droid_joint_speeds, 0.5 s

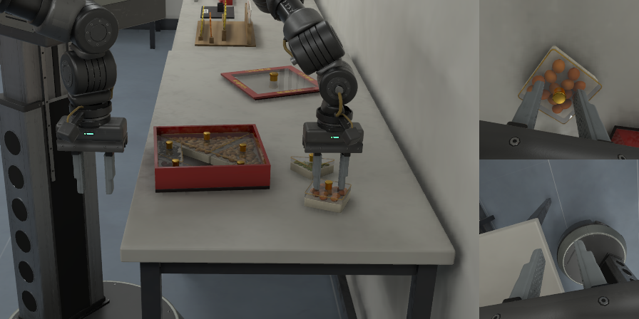R joints 103 47 -124 122 -65 -5 35, 425 -323 112, 0 0 -100, -81 -59 0, 38. L joints 85 -12 -134 31 -60 33 -86, 656 79 44, 0 0 -100, -76 -65 0, 38. Torso joints 789. Base. Camera 1353 -1123 691, -56 73 -40, 79 62 2

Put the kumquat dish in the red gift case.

[0.00, 0.00, 0.00, 0.00, 0.00, 0.00, 0.00, 0.66, 0.00, 0.00, 0.00, 0.01, 0.00, 0.00, 0.00, 0.93, 0.000, 0.000, 0.000, 0.000]
